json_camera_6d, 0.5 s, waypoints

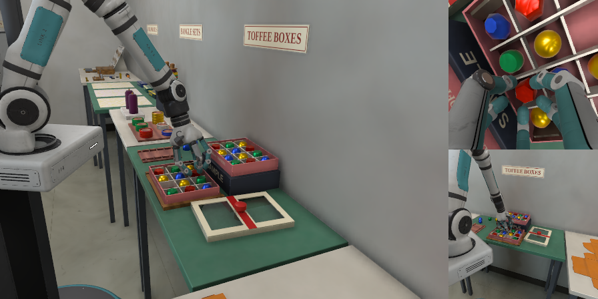R -95 61 1071, 26 94 23, -52 -7 85, 39, tips 0 -28 147, 26 -8 146, 16 22 147, -16 22 147, -30 -10 147. Base. Camera 473, 3 -94 -34
{"arm": {"position": [-0.095, 0.061, 1.071], "rotation": [-0.816, 0.344, -0.465, -0.516, -0.067, 0.854], "gripper": 0.039, "thumb": [0.000, -0.028, 0.147], "index": [0.026, -0.008, 0.146], "middle": [0.016, 0.022, 0.147], "ring": [-0.016, 0.022, 0.147], "little": [-0.030, -0.010, 0.147]}, "base": [0.000, 0.000, 0.000]}

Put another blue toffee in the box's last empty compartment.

{"arm": {"position": [-0.097, 0.049, 1.074], "rotation": [-0.816, 0.344, -0.465, -0.515, -0.067, 0.854], "gripper": 0.041, "thumb": [0.000, -0.029, 0.147], "index": [0.027, -0.009, 0.147], "middle": [0.017, 0.023, 0.147], "ring": [-0.017, 0.023, 0.147], "little": [-0.028, -0.009, 0.147]}, "base": [0.000, 0.000, 0.000]}
